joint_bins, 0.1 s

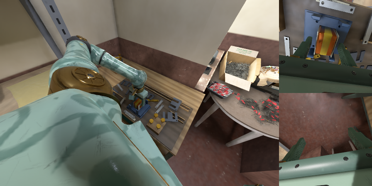R joints 66 47 -77 122 108 -114 110, 370 -187 976, 0 -1 -100, 0 100 -1, 110. L joints 57 89 -88 123 89 -73 79, 283 418 906, -1 0 -100, -34 94 0, 67. Torso joints 402. Base. Head 60 48. Camera 85 68 1437, 34 58 -74, 86 -51 0

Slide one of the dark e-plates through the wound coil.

128 128 128 128 128 128 128 255 132 133 133 133 138 120 123 155 128 128 128 128 128 128
